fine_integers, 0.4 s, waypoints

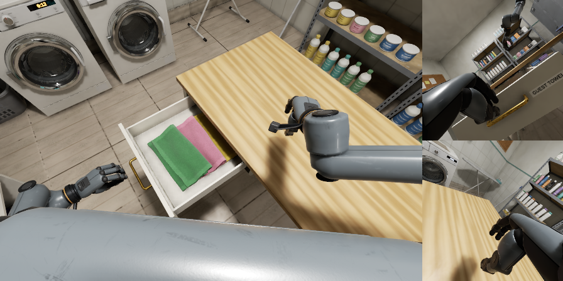R 464 -199 985, 17 -2 -98, 97 -17 17, 54, tips 16 11 124, 27 82 125, 6 82 125, -16 82 121. L 310 353 769, 46 -52 -72, -49 53 -70, 6, tips 17 -36 124, 24 -58 125, 6 -58 124, -14 -57 121. Base. Head 5 62. Camera 114 6 1482, 47 4 -88, 9 -100 0
46401,-19893,98462,23023,19380,1798,5398,1646,1145,12353,2676,8197,12450,560,8190,12464,-1574,8214,12117,31012,35345,76874,-9758,25118,-10234,600,1704,-3558,12353,2450,-5827,12496,560,-5788,12441,-1350,-5738,12090,0,0,0,855,10800

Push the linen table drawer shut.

46431,-19895,98435,23025,19379,1789,5428,1653,1122,12352,2720,8211,12453,560,8239,12466,-1623,8256,12118,29938,34481,71159,-9224,25045,-10841,236,1711,-3742,12348,2444,-5662,12486,560,-5641,12431,-1370,-5658,12086,-2,0,-5,833,10790
